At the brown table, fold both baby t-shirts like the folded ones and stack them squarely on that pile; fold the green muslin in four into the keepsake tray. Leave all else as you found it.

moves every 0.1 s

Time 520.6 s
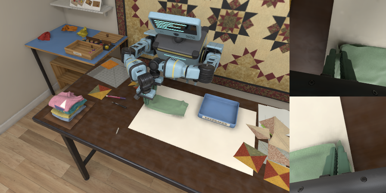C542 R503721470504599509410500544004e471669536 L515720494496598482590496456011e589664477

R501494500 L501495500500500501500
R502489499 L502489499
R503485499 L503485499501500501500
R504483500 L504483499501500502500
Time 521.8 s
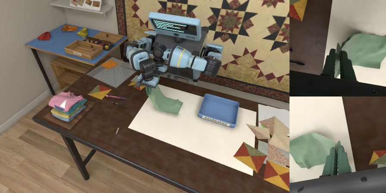C542 R506697471504599509410500544004e477657537 L518695494491598485590501456011e595652478

R502475503 L502476503
R501476503 L501477503
R500478504 L500478503
R499479504 L499479504
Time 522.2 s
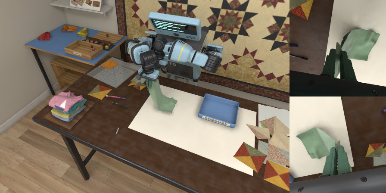C542 R507686472504599509410500544004e480651537 L518685496491598485590501456011e594647481

R498481504 L498480504
R498482504e504486505 L498482504
R498485504e504485506 L498485503
R498487504e503489504 L498488503
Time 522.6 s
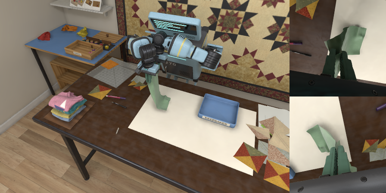C542 R506678474504599509410500544004e481646539 L518676498491598485590501456011e593643483

R499493502e501496502 L499493502
Re500499501
hold
hold
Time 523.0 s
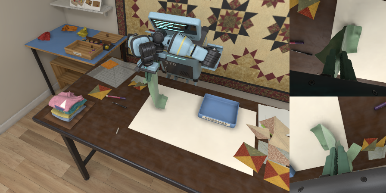C542 R506676475504599509410500544004e482645540 L517675498491598485590501456011e592642484

hold
hold
hold
R500500500
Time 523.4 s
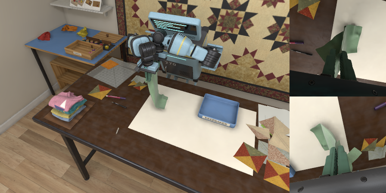C542 R506676475504599509410500544004e482645540 L517675498491598485590501456011e592642484

hold
hold
hold
hold
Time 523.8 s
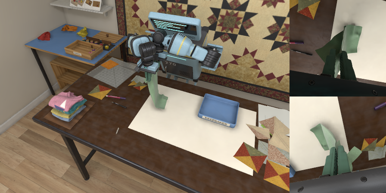C542 R506676475504599509410500544004e482645540 L517675498491598485590501456011e592642484

hold
hold
hold
R498504500500499500500 L497504500500499499500
R496509499500498500500 L495509500500498499500
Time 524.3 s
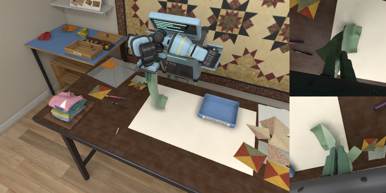C542 R505677475504599509410500543004e481645540 L517675498492598485590501457011e592643484

R495512499500497500500 L493512500500497500500
R495514498500496500500 L492514500500496500500
R494515498500496500500 L491515501500496500500
R493516498500496500500 L489516501499496500500
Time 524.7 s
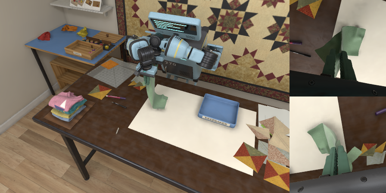C542 R503683474503599510408500538004e478648539 L513681498493599484592501462011e588645484

R492517498500495500500 L488517500499495500500
R492517497500494500500 L487517500500495501500e491504503
R493517497500495499500 L488516499500495501500
R494517498500496500500 L491516499500496500500
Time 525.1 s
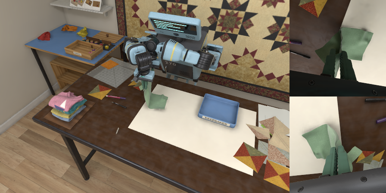C542 R500690473503599510405500531004e476652539 L508689498494598483595501469011e584647486

R497516499 L495516500
R500515499 L499515500
R501513499 L502513500
R502511499 L502512500
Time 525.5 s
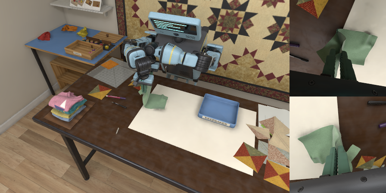C542 R499697472503599510404499529004e474655539 L507695498494598483595500470011e583651485

R501506500 L501507500
hold
hold
hold
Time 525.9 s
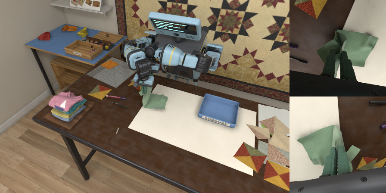C542 R500699472503599510404500529004e473656539 L507697497494598483595500470011e583652484

hold
hold
hold
hold
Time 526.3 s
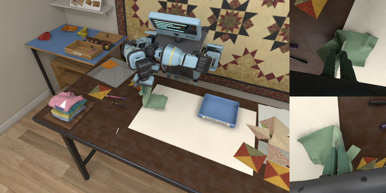C542 R500699472503599510404500529004e473656539 L507697497494598483595500470011e583652484

hold
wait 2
Re499507498
Re498512497
Re498513497
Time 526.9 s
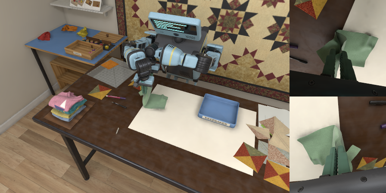C542 R500699472503599510404500529004e473658538 L507697498494598483595500470011e583652484

Re499514496
R502501500 L502501499
R505502498501500501500 L505502498501499501500
R508503497501500502500 L508502497501499502500
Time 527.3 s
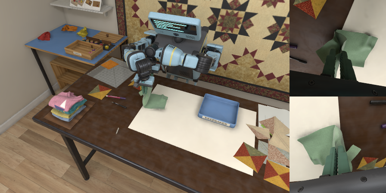C542 R500699472502599510404499529004e474662537 L508698497494598483596501471011e584652483

R510504497501500502500 L510503496501500502500
R511504497501500502500e510496497 L511505497501500503500
R512505496501500503500 L511506496501500503500
R513506495501500504500 L512506495501500503500
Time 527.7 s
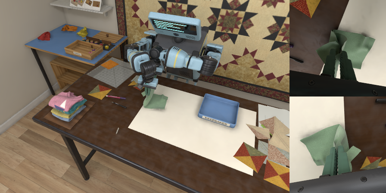C542 R505701471498599512405495529004e479661534 L513700496490598485596506471011e591654479

R513509496501499503500 L513508495501500503500
R512510496501500503500 L513510495501500503500
R513510496501500504500 L513510496501500503500
R513511496501500504500 L513511496501500503495
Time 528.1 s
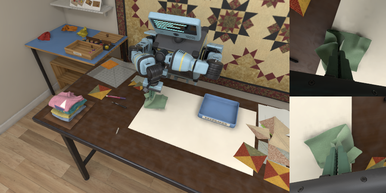C542 R511705469493599513405489529004e485662532 L519704494485598486595511471003e599657475

R512512496501500503500 L512512496502500503500
R512512496501500503500 L512512496501500503500
R511512497500500503500 L511512496501500503500e517506494
R510513498500501502500 L510513497501501502500e515505495
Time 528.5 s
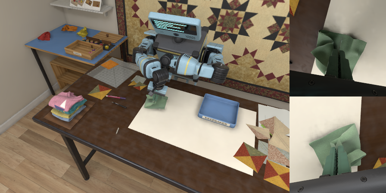C542 R516710467488598514406484529004e491665529 L524709492480597488594516471002e607660472

R509513498501501502500 L509512498501501502500
R507513498501500502500 L508512498501500502500
R506512498501500502500 L506512498501500502500
R505511499500501502500 L505511498501501502500
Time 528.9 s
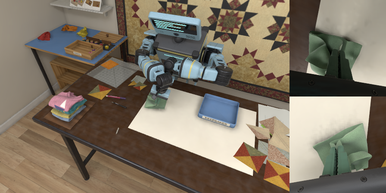C542 R520716467485598516406481529004e496668528 L528714491477597489594519471002e612664470

R504510499500501502500 L504510499500501502500
R503508499 L503508499500500502500
R501504500501500501500
Re501504499
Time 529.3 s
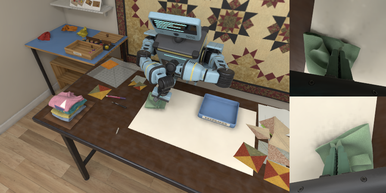C542 R521719466483597517407479530004e498669527 L529718491474596490593521470002e614666470

L500500500
hold
hold
R501500500
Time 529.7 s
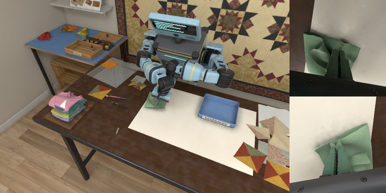C542 R521719466483597517407479530004e498670527 L529718491475596490593521470002e614667469

hold
hold
R501504500499499499500 L500504500500499499500
R502507500499498498500 L500508500499498498500
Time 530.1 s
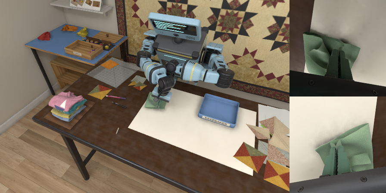C542 R521720466484597516407479530004e497670527 L529718491475596489593521471002e614667469

R501507500499499498500 L500508500499499498500
R501505499499500498510 L501506500499500498512
R501503499500500498500 L501503500500500498500
R501501500500500497519 L501501499500500498515
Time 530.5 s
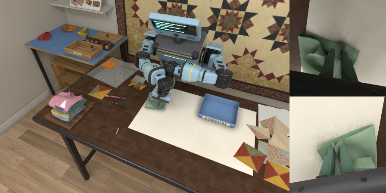C542 R522722466487598515406483529014e496672527 L529721491478597488594518471014e612668470

R502500500 L502500499499500498500
R503500499499500498500 L504500499499500497500
R508499498498500496500 L508499498499500496500
R512499497498500494500 L511498496498500494500
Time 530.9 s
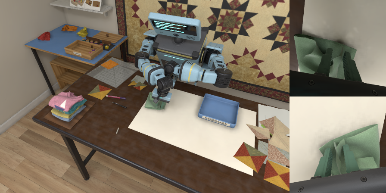C542 R524722466491599514405487529024e494672527 L531721490483598487595513471024e612667470

R514499496498500492500 L514498496497500493500e500490502
R515498496497500492500 L515498496497500492500
R515497496497500492500 L515498496497500491500
R515498496497500491500 L515498496497500491500
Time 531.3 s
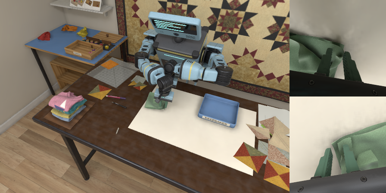C542 R530721464503599510404500529024e494672527 L538720489495598483596500471024e612663471

R515496496497500491500 L515496495497500491500
R514496496497500492500 L514496496497500492500
R509497498498500495500 L509498498498500495500
hold
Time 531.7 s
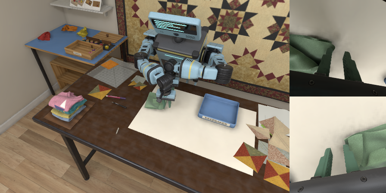C542 R536719463514599506405512529024e493673528 L543719487505598480595489471024e612661471

L500500500
hold
hold
R504492499500500497500 L504492498499501497500
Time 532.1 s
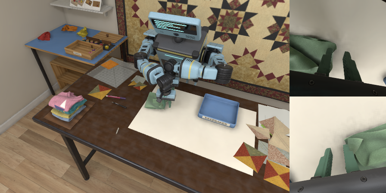C542 R536719463514599506405512529024e493673528 L543719487506598480595488471024e611661471

R507483498499500495500 L507483497498501495500
R506475498498500495500 L505475498499500496500
R503471499 L503471499499500497500
R499469500 L500469500e499481507
